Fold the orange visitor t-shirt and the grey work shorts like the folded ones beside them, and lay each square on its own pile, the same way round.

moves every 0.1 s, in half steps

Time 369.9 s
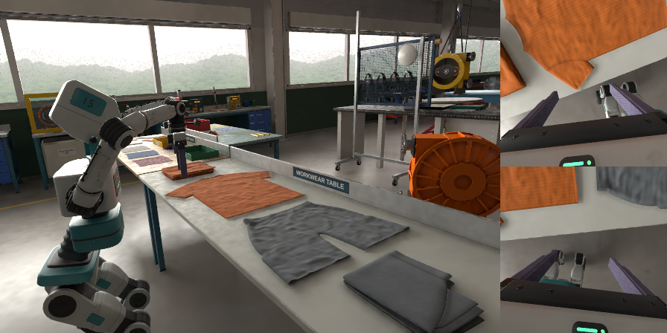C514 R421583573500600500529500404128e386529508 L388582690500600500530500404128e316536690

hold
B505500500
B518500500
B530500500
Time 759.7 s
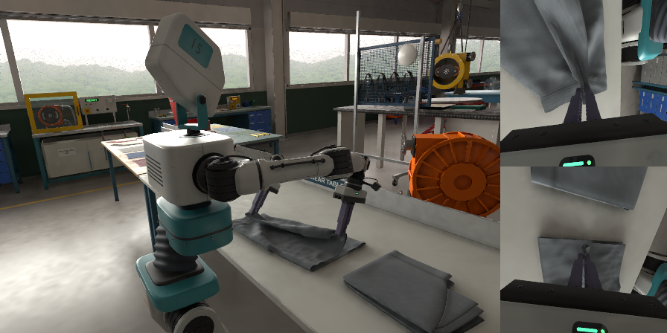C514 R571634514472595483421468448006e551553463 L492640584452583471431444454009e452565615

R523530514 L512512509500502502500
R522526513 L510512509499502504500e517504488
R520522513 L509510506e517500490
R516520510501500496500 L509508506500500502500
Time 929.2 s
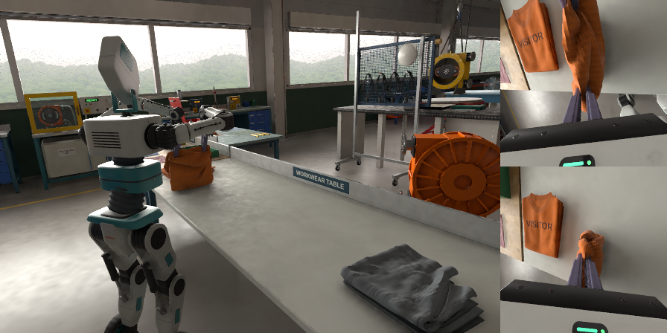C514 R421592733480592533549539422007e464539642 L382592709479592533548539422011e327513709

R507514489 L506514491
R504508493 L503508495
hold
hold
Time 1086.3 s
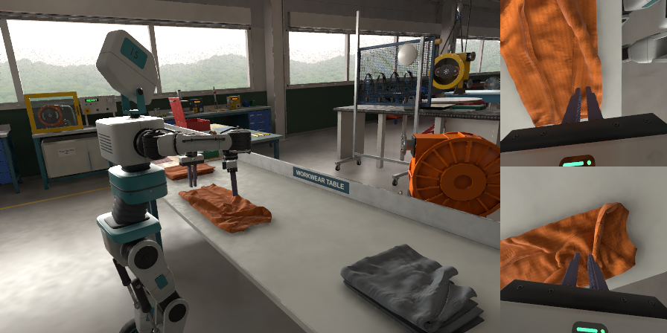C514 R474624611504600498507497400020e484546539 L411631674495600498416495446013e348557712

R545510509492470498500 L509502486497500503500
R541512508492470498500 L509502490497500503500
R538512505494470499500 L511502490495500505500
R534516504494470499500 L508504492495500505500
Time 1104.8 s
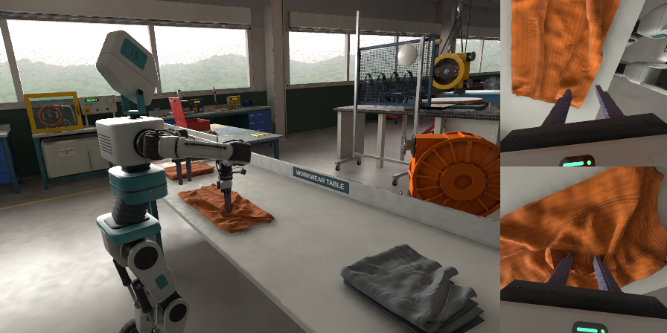C514 R463648612500600500499500400050e483559543 L400625675498600499446498416059e336557714

R500500500
R500498500500502500510
R500500500
R500504500
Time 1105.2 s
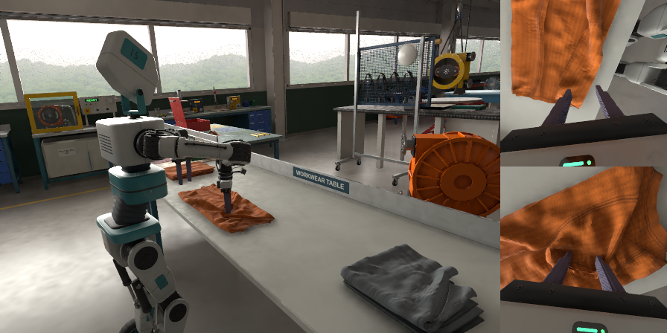C514 R463648612500600500498500400060e483559543 L400625675498600499446498416059e336557714

hold
R500502500500500500510
hold
R500504500
hold
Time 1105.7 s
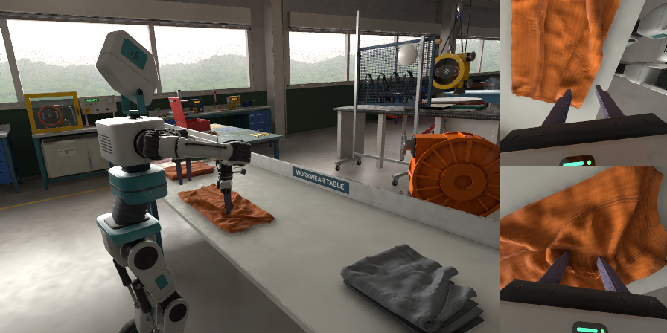C514 R463648612500600500498500400069e483559543 L400625675498600499446498416059e336557714

R500502500500500500511
hold
R500504498
hold
R499504498500500500510
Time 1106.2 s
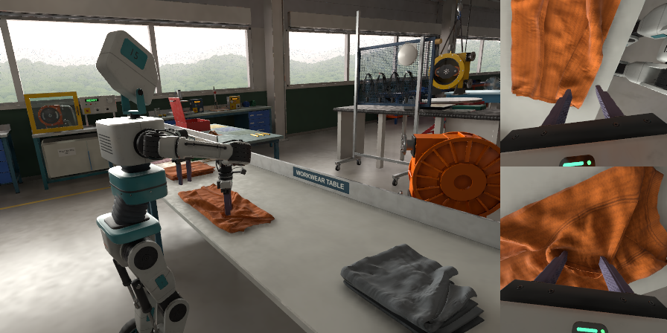C514 R463648612500600500498500400087e483559543 L400625675498600499446498416059e336557714

hold
hold
hold
R500504500500498500510
hold
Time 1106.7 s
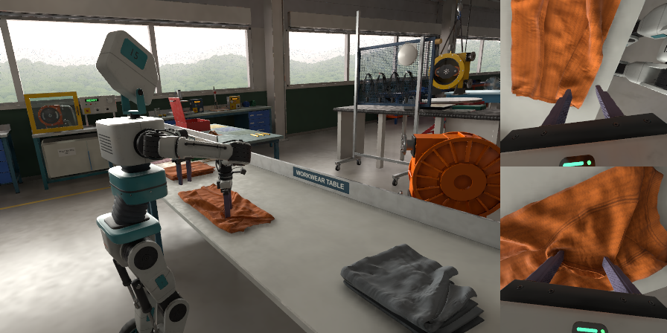C514 R463648612500600500498500400097e483559542 L400625675498600499446498416059e336557714

hold
hold
R500504498500500500509
hold
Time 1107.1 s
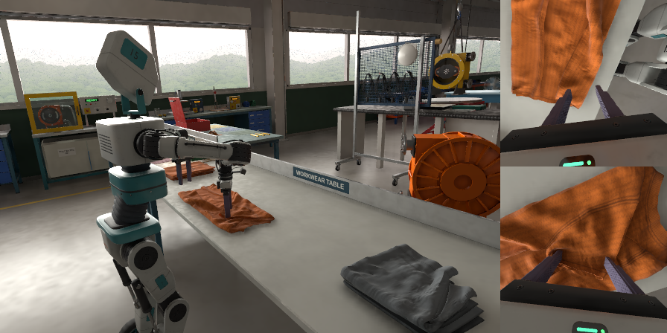C514 R463648612500600501499501400105e483559543 L400625675498600499446498416059e336557714

R499504498
hold
R500504498500500500509
hold
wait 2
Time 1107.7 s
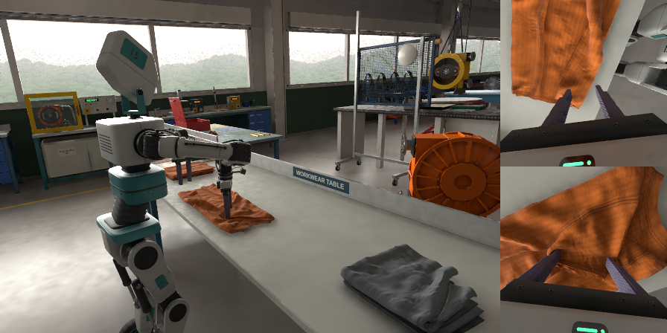C514 R463648612500600501499501400113e483559543 L400625675498600499446498416059e336557714

R499504498500500502507
hold
R500504498500500500500
hold
R499504498500500500506
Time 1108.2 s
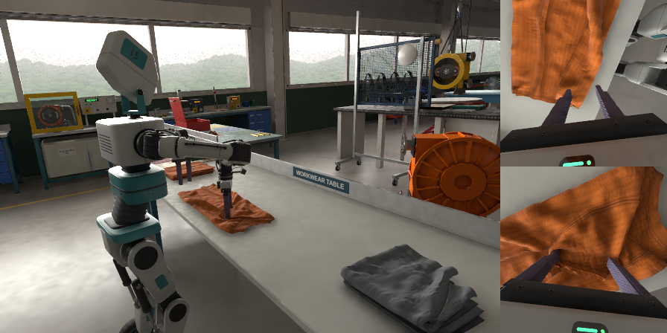C514 R463648612500600500498500400120e483559543 L400625675498600499446498416059e336557714

hold
hold
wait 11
R500496498
R500488498 L500500498500500500497
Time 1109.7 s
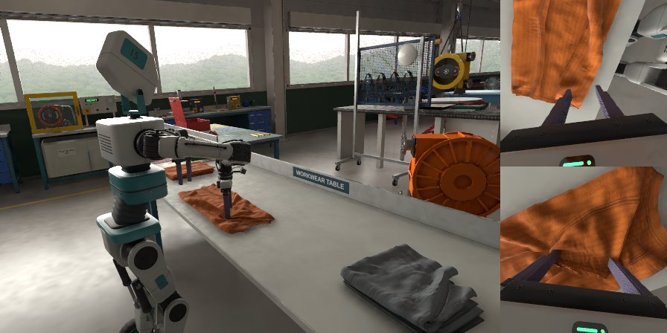C514 R463647612500600500499500400126e483559543 L400625675498600499446498416059e336557714

R500478500 L502498499
R500464500500500500496 L503496497
R502452500 L503496495
R503446503500500500490 L506496493500496498496
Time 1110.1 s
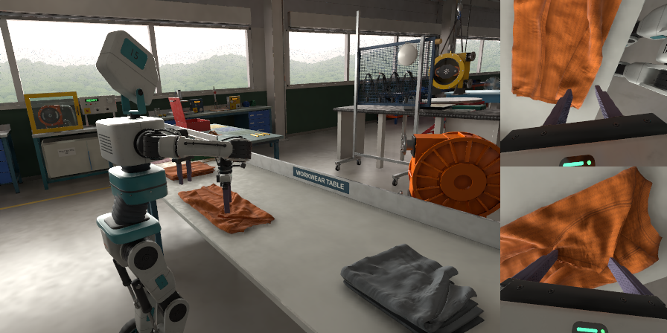C514 R463638612500600500499500400125e483555541 L401625674498600499447498415052e337557714

R513438513500500500479 L511494490502488499500
R525436526500500500472 L517494488502480499500
R533448534 L524496487500478498500e525496498
R538462542500498500492 L526496486500478498496e530494497
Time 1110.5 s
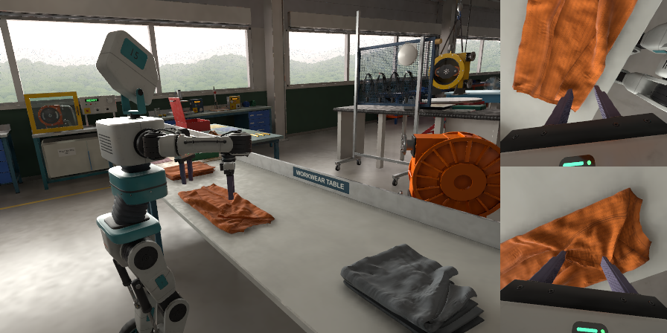C514 R468626618500600500499500400081e484550544 L405624672500600500459500409048e341557713

R537478544500498498500 L531496483500480500500
R535488543499500496492 L538496480500482500500
R535492543499500494500 L546496478500482500500
R536494547500500492492 L551496477500482498500
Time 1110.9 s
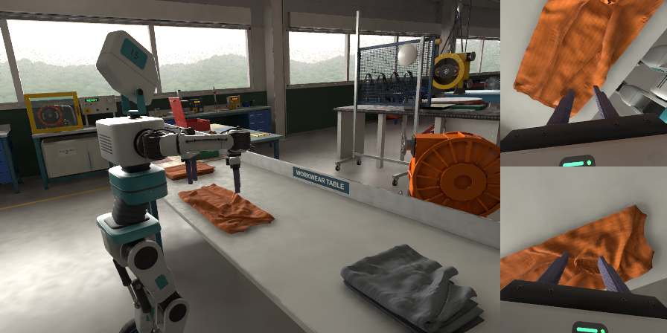C514 R476623627503600500499500400065e483548552 L414623667500600500473500404048e351557711

R536494549502500492500 L555496474500482498500
R535494551501500494492 L562496473500482500497
R536496556501500494500 L570498471500482500500
R536498558501498494493 L575498468500482498500
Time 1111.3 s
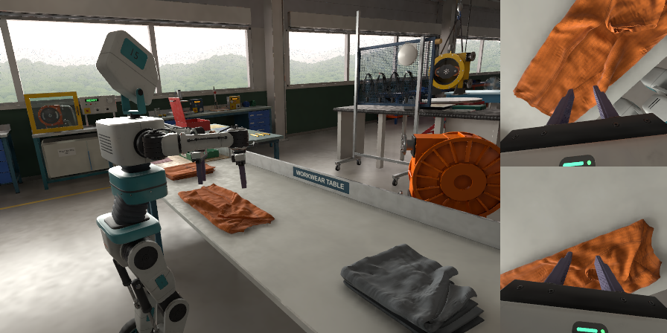C514 R484622639507600500499500400050e481548563 L428622661499600500487500401048e365558706

R532498557501498494500 L575498468500484498500
R531498552501500494496 L573498470500486498500
R526498545501500494500 L562498473500488498500
R522500538501500494500 L550498479499490498500e540490470
